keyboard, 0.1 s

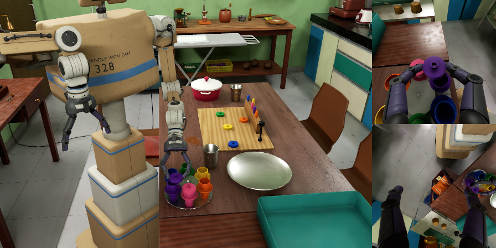R -323 521 882, 0 100 0, 74 0 68, 126, tips 0 -74 146, 0 74 147. L -52 752 983, 2 62 -79, -100 1 -2, 44, tips 0 31 146, 0 -29 146. Base. Camera 882, -1 48 88, 100 2 0

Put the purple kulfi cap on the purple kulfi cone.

L> a5 f4 s3 x14
